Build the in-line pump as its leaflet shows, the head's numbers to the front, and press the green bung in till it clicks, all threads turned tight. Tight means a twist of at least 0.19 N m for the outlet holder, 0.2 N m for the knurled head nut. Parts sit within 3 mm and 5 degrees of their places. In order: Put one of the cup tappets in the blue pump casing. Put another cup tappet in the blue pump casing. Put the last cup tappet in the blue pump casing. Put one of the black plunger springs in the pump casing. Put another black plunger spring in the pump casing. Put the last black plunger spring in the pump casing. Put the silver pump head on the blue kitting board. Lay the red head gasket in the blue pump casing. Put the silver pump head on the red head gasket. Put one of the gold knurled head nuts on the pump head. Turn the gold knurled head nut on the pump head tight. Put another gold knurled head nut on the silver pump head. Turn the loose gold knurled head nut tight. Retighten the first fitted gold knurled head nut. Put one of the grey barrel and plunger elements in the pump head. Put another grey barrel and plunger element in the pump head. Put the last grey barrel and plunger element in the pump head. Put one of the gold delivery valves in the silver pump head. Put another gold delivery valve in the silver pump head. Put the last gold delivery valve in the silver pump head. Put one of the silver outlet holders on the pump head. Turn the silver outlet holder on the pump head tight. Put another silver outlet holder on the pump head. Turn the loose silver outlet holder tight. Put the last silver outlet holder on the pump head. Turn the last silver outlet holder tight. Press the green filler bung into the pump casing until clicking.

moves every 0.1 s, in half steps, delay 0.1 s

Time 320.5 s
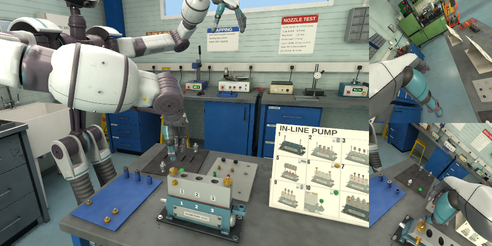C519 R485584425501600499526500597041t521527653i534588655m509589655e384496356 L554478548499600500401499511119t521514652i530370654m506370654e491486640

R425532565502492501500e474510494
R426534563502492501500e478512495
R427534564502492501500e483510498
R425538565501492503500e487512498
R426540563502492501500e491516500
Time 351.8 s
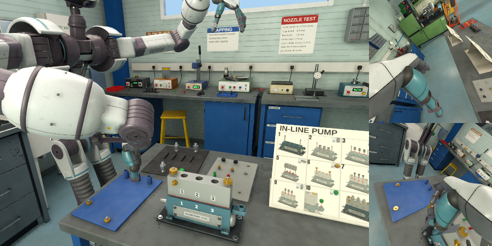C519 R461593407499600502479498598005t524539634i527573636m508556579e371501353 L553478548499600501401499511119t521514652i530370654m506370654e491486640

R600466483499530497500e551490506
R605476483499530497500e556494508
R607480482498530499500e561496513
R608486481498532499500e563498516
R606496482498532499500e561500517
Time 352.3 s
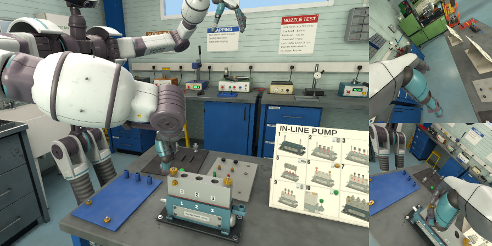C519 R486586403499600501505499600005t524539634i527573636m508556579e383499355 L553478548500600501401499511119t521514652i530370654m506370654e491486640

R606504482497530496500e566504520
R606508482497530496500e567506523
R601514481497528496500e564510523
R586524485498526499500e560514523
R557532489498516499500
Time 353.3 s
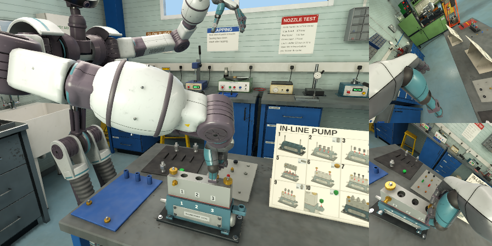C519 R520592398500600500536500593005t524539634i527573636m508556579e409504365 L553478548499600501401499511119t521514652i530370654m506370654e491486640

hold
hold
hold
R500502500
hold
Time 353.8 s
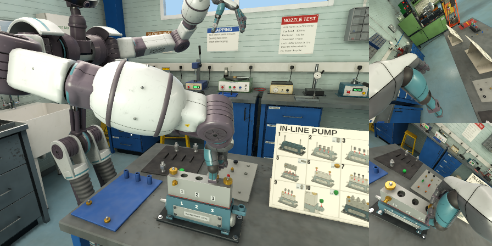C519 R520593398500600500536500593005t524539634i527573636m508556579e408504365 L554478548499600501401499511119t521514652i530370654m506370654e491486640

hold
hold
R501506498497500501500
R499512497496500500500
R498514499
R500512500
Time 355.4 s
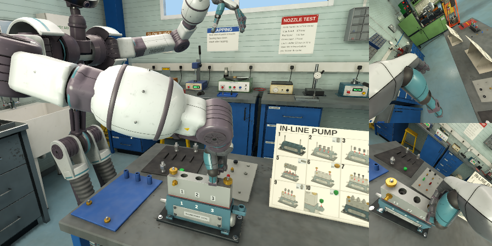C519 R520596397500600498536502593000t525545632i528567634m508554583e409505365 L553478548499600501401499511119t521514652i530370654m506370654e491486640

Rt500505500i500497500
Rt499500500i500499500
Rt500502499i500497499m500500499
R500500500t500500499i500499499
R500498500t500496500i499506500
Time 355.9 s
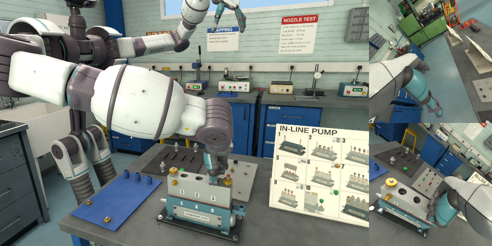C519 R520596397500600498536502593000t524548633i528565635m509554592e409505365 L553478548499600501401499511119t521514652i530370654m506370654e491486640

Rt500490500i498513500m500500501
Rt500489500i498514500
hold
hold
hold
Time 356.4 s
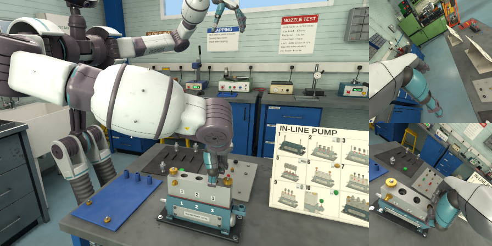C519 R520595397500600498536502593011t524537633i526580635m509554593e409505365 L553478548499600501401499511119t521514652i530370654m506370654e491486640

hold
R498482499t500498500i500502500
R495466497t500496500i500503500
R474464489500496500500
R449480481502490501500
R425494476503484499500e443492476
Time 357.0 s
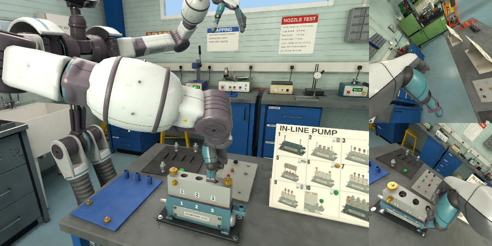C519 R518590396500600498535502594016t524533633i526583635m509554593e406503363 L554478548499600500401499511119t521514652i530370654m506370654e491486640

R409506472503480499500e430494474
R400516476502480501500e427502477
R397524482501480503500e428508479
R400526490502480501500e431508481
R399532496504478502500e434510485
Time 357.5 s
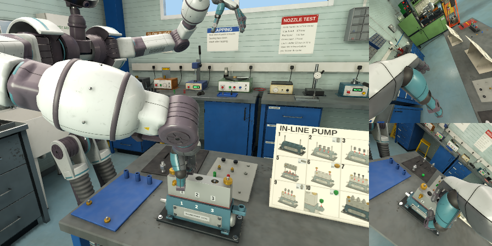C519 R494592390501600499519501598017t524532633i526584635m509554593e387502357 L553478548499600501401499511119t521514652i530370654m506370654e491486640

R402536500504478502500e437510488
R403536502501480503500e437508491
R402540509501480503500e441510493
R403540514504480502500e445510494
R406542518504480502500e448508496
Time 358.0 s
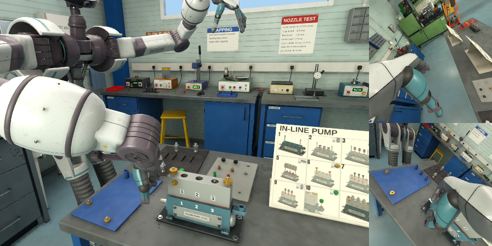C519 R467601390501600501500499600017t524532633i526584635m509554593e369505353 L553478548499600501401499511119t521514652i530370654m506370654e491486640

R409544521501480503500e452510498
R411546525501478503500e458510499
R413550530504478502500e462512501
R421552532504480502500e472512502
R433552531501484503500e481512502
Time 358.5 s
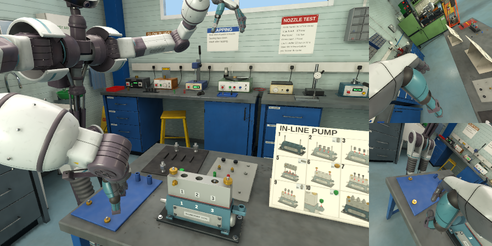C519 R442614396500600503480497598017t524532633i526584635m509554593e356507352 L553478548499600501401499511119t521514652i530370654m506370654e491487640

R455548522501490503500e493512501
R478540513e504512500
R494522504500498500500
hold
hold
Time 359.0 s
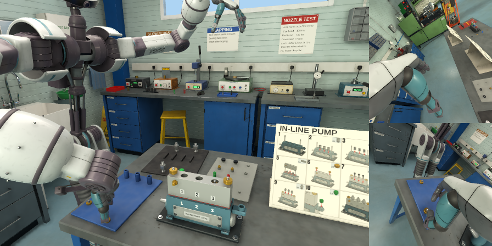C519 R431625400499600503472497596017t524532633i526584635m509554593e354510352 L554479548499600501401499511119t521514652i530370654m506370654e491487640

hold
R501512503
R501526503
R501536503
R500536500
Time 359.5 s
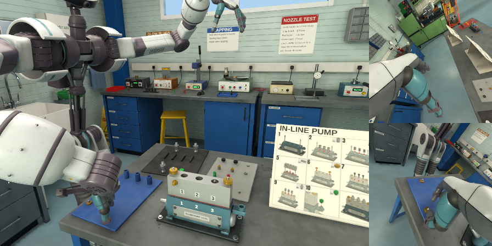C519 R432627401499600503472497596017t524532633i526584635m509554593e355511353 L553478548499600501401499511119t521514652i530370654m506370654e491487640

R500530500
R500524500
R500514500
hold
Rt500500501i499501501
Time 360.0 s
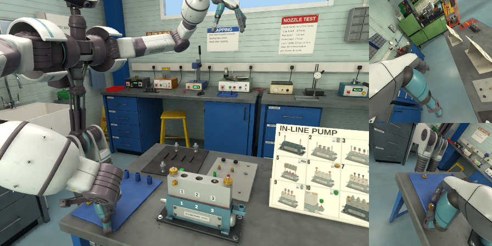C519 R432634401499600503472497596017t524532633i526584635m509554593e358514353 L553478548499600501401499511119t521514652i530370654m506370654e491487640

hold
Rt500501501i500499501
Rt500504501i500496501
R500504500
Rt500505500i500495500
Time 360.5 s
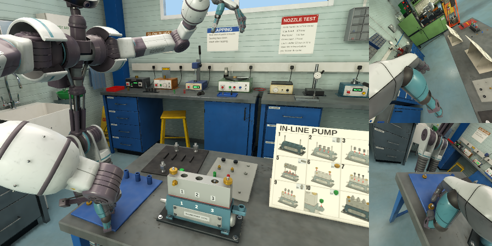C519 R432634401499600503472497596015t524533633i526582635m509554593e358514353 L553478548499600501401499511119t521514652i530370654m506370654e491487640

R499508497i501495500
Ri501495500
R498506499t500502500
Rt500502500i500496500
Rt500503500i500496500
Ri500496500
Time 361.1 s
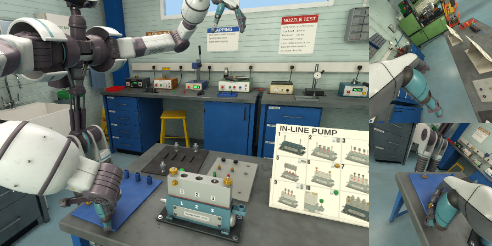C519 R432634401499600503472497596007t524538633i526576635m509554593e358514353 L553478548499600501401499511119t521514652i530370654m506370654e491487640

Rt500499500i500500501
Rt500501500i500499500m500500499
Rt500503499i500497499m500499496
R498498499t501504498i501496498
R498492499m500500496
R500490500t501505499i501496499m500500496
Rm500500496
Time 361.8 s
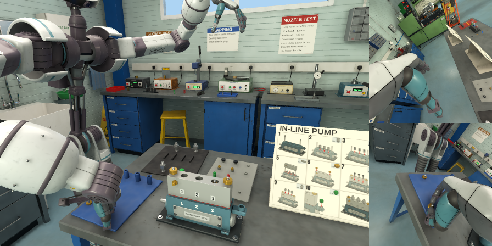C519 R432633401499600503472497596005t525539632i527574634m509554588e357514353 L553478548499600501401499511119t521514652i530370654m506370654e491487640

R500500500t500505499i500496499m500500496
Ri500495498m500500496
R500496500t500505498i501494498m500500496
R504478500500502500500m500500496
R513456500500506500500e492480498
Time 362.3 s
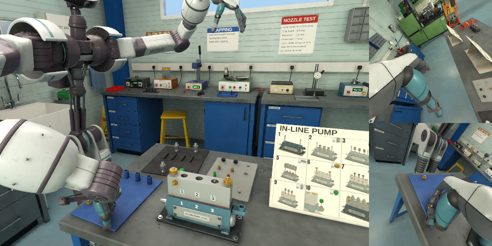C519 R432631401499600503473497596004t524540633i527574635m509554581e356513353 L554478548499600501401499511119t521514652i530370654m506370654e491487640

R533434501500512500500m500501498e495474497
R551422501500518500500e501474498
R567420500499522502500
R579422499500522500500
R584430498500522500500
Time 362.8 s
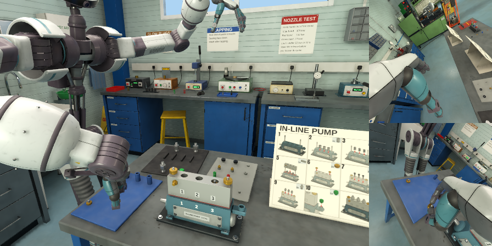C519 R445613401500600502487498599004t524540633i527574635m509555579e356508352 L553478548500600501401499511119t521514652i530370654m506370654e491486640

R586434498500522500500
R589436500498522499500e545480500
R590438498498522499500e550478503
R594442500498522499500e554480505
R597446499499522497500e557482506
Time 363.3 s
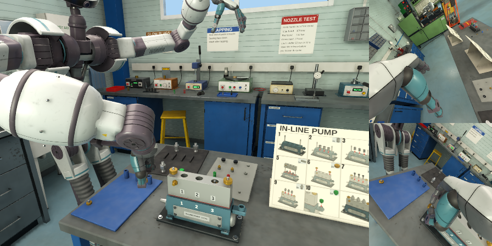C519 R468595401499600501507499600004t524540633i527574635m509555579e367503353 L553478548499600501401499511119t521514652i530370654m506370654e491486640

R597456499500522500500e563486509
R601458499498522499500e566488511
R606468499498520499500e571490515
R601484499498520499500e574496517
R588504499499520497500e563502518
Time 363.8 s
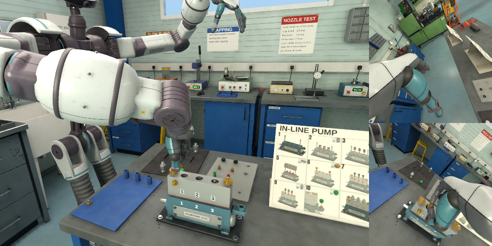C519 R496584401499600501527499596004t524540633i527574635m509555579e385499356 L553478548499600501401499511119t521514652i530370654m506370654e491486640

R567528500499516497500
R539542497499510497500
R514546498498504499500
R501530498
R498510499
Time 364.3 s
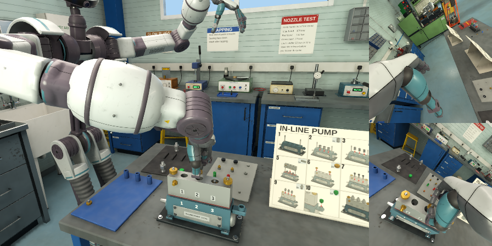C519 R508592402499600501536500593004t524540633i527574635m509555579e398503360 L554479548499600501401499511119t521514652i530370654m506370654e491486640

hold
hold
R500510500
R500516500499500502500
R500520500
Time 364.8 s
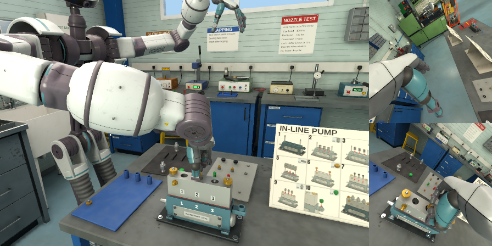C519 R508594402499600500536500593004t524540633i527574635m509555579e398504360 L553478548499600501401499511119t521514652i530370654m506370654e491486640

R502514501
R501508503
R499502502
Rt501506498i501494497m500501500
Rt501505499i500495498
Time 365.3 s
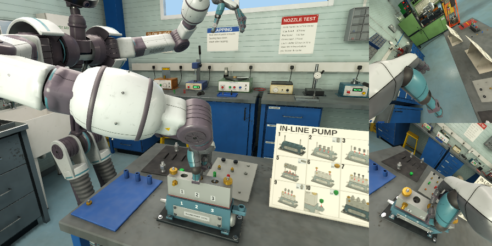C519 R508596402499600500536501593004t524540633i527573635m509555579e398505361 L553478548499600501401499511119t521514652i530370654m506370654e491486640

Rt501503499i500497498
Rt500501499i500499499
R500498500t500500499i500501500m500499500
Rt500499499
Ri500501500
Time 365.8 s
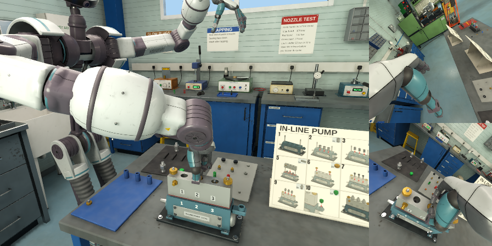C519 R508596402499600500536501593004t524540633i527573635m509555579e398505361 L553478548499600501401499511119t521514652i530370654m506370654e491486640

Rt500497500i500504500m500499503
Rt500495501i499507500m500500507
Rt500497501m500500507
Rm500500508
Rm500500507
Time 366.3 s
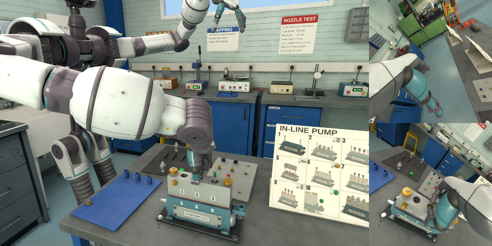C519 R508596402499600500536501593012t524536633i526580635m509554587e398505361 L553478548499600501401499511119t521514652i530370654m506370654e491486640

Rm500500505
R500496500t500499500i500502500m500500503e503492499
R497480501t500497500i499504500e499484497
R495462502502498501500e493480496
R477452506502490501500
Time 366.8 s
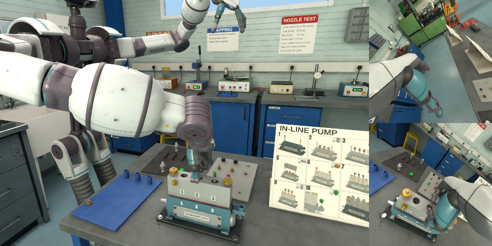C519 R508591402499600500536500593016t524533633i525584635m509554593e398502360 L554478548499600501401499511119t521514652i530370654m506370654e491486640

R453458510500482500500
R425476516500474500500
R406492522502470501500e444494483
R397508522502468501500e443498485
R397518522502466501500e442502486
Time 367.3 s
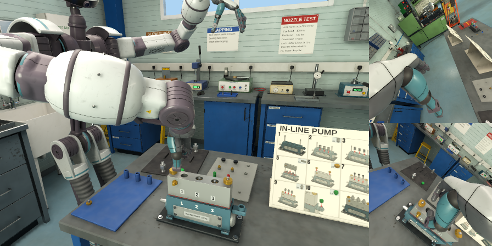C519 R490586406500600500516500599016t524533633i525585635m509554593e388500357 L553478548499600501401499511119t521514652i530370654m506370654e491486640

R398526525502466501500e449508490
R398532525501466503500e453510492
R401534524501468503500e454510493
R400538521503468504500e456512494
R402540522503466504500e460512495
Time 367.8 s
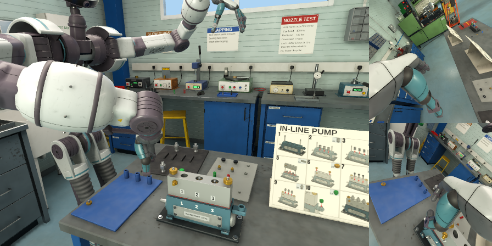C519 R460594412500600501483499598016t524533633i525585635m509554593e370502353 L553479548499600501401499511119t521514652i530370654m506370654e491486640

R402540522502466501500e463510497
R403542523502466501500
R402546522501466503500
R406546522501468503500
R406548522501468503500e473512500
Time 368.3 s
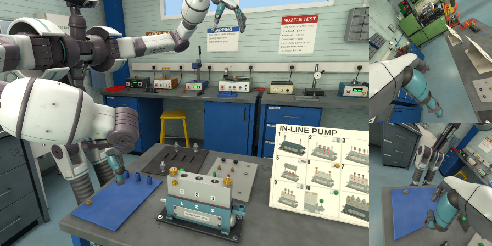C519 R437604417500600502456498590016t524533633i525585635m509554593e361505352 L553478548499600500401499511119t521514652i530370654m506370654e491487640

R406550522501468503500e478510500
R409550521501468503500e481512502
R414552519501468503500e486516502
R425552516502472501500e492516503
R447546511501482503500
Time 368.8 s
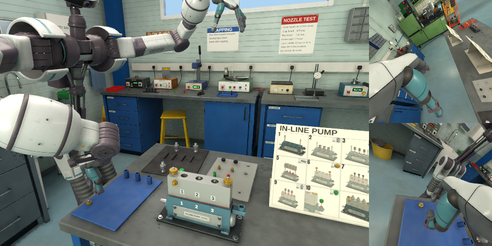C519 R410620422498600503430497571016t524533633i525585635m509554593e354509353 L553478548499600501401499511119t521514652i530370654m506370654e491486640

R474534507
R492520503
hold
R500500500
hold
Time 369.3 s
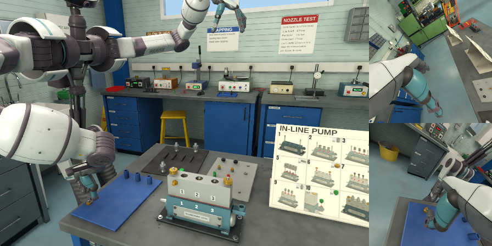C519 R407625423497600502428496569016t524533633i525585635m509554593e355511353 L554478548499600501401499511119t521514652i530370654m506370654e491486640

hold
R500512500
R499524502
R499534502
R502536501
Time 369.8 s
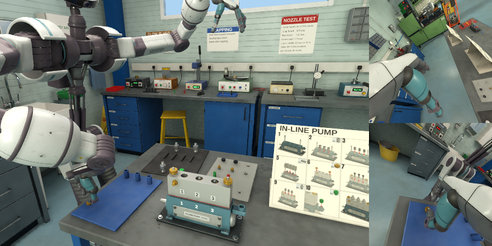C519 R406628423497600502428496569016t524533633i525585635m509554593e356512353 L553478548499600501401499511119t521514652i530370654m506370654e491486640

R500532500
R498524499
R500512500
R500506500
Ri500499500
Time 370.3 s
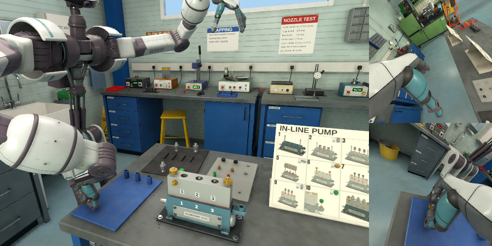C519 R407634423497600502428496569016t524533633i525585635m509554593e359515353 L553478548499600501401499511119t521514652i530370654m506370654e491486640

hold
Rt500501501
R500504500t500504501i500495501
hold
hold
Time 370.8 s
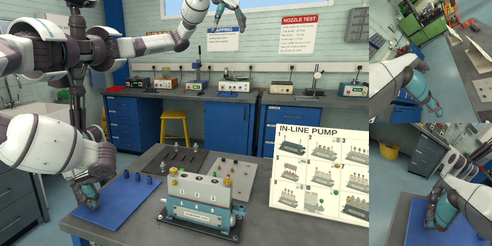C519 R407634423497600502428496569015t524534633i525584635m509554593e359515353 L553478548499600501401499511119t521514652i530370654m506370654e491486640

Ri501494500
Rt500502500
Ri501494500
Rt500502500
Rt500502500i501494500
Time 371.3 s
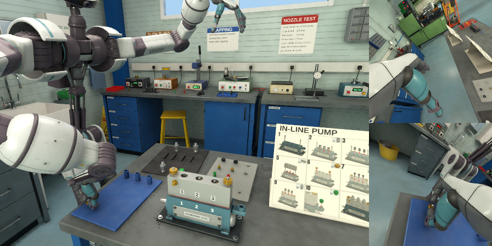C519 R406634424497600503428496569010t524537634i526581636m509554593e359515353 L553478548499600501401499511119t521514652i530370654m506370654e491486640

R504508496t500503499i501494499
Ri501494499
Rt500503500
R505506494499500497500
R505500494t500502500
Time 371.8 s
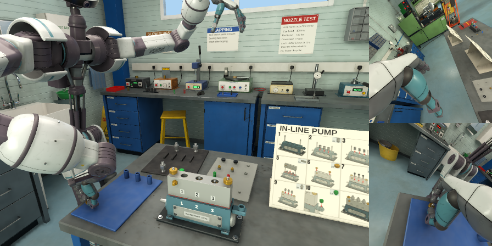C519 R406634424497600503428496569006t524541633i526580636m509554593e359515353 L553478548499600500401499511119t521514652i530370654m506370654e491486640

R505494494t500502500
R502494496t500498499i500500499
R500496500t501501499i500499499m500500499
Rt500502499i500497499m500500496
Rt500503499i500496499
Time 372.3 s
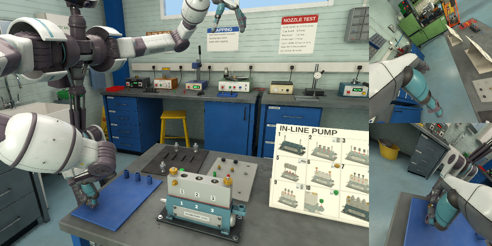C519 R407633423498600502428497569004t524541633i527576635m509554592e358515353 L553478548499600501401499511119t521514652i530370654m506370654e491486640

R500496500t500504499i500496499m500500496
R510482498500504500500m500500496
R525466495500510500500t500502499i500498499m500500496e499482497
R547450490500520500500m500500496
R567438487500528500500
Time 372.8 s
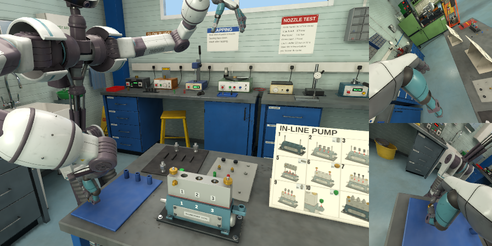C519 R412626422498600502434497575004t524541633i526576635m509554584e357512353 L553478548499600501401499511119t521514652i530370654m506370654e491487640

R580436484500532500500
R586438481500534500500t501503499i501497499
R588440481500536500500i501496498m500501498e514480498
R588440481499536497500t501504498m500501497e516478499
R589444482499534497500t500505498m500501497e516482499
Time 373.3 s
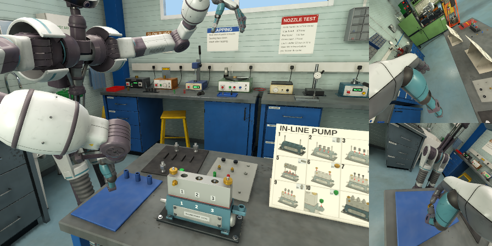C519 R433610418498600502458497591004t525541633i527575635m509555582e359508352 L553478548499600501401499511119t521514652i530370654m506370654e491486640

R590446481499534497500t500506498i500495498e522486500
R591446479500536500500m500500499e527484500
R590448481500536500500i501495498m500500499e529484501
R593450480499534497500e530486502
R593454480499534497500e534486504
